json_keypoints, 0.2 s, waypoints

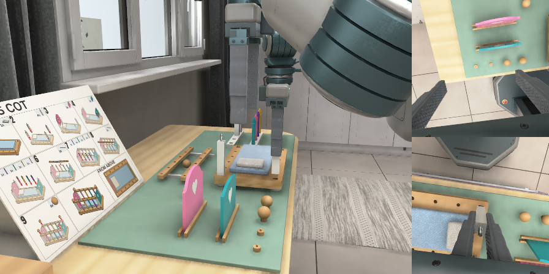R 400 80 116, -1 0 -100, 0 100 0, 17. L 438 354 264, 0 0 -100, 0 -100 0, 128. Base. Camera 343 985 374, 25 -94 -24, -97 -25 0
{"right": {"points": [400.8, 80.4, 236.0, 400.2, 61.1, 116.1, 400.1, 98.6, 115.9]}, "left": {"points": [438.7, 354.1, 383.7, 438.5, 279.9, 263.8, 438.5, 427.9, 263.5]}, "base": [0.0, 0.0, 0.000]}

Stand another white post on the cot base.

{"right": {"points": [400.7, 81.0, 222.2, 400.1, 70.3, 102.2, 400.0, 90.7, 102.1]}, "left": {"points": [438.7, 354.1, 383.6, 438.5, 280.0, 263.7, 438.5, 428.0, 263.5]}, "base": [0.0, 0.1, 0.000]}
